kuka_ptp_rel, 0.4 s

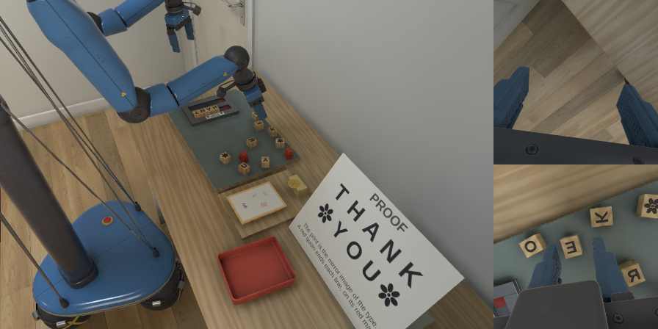R joints 12 12 93 -3 -84 13, 576 -332 95, 34 -12 -93, -42 -91 -3, 37. L joints -7 29 82 2 -106 118, 612 143 159, 9 -4 -100, -93 -35 -7, 94. Torso joints 740. Camera -132 -1029 817, 49 52 -70, 73 -68 0

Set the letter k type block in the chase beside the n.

R: PTP_REL {A1 3.39, A2 2.76, A3 -5.83, A4 -0.92, A5 3.74, A6 -0.51}
L: PTP_REL {A1 0.09, A2 -0.04, A3 0.07, A4 0.05, A5 -0.01, A6 -0.07}
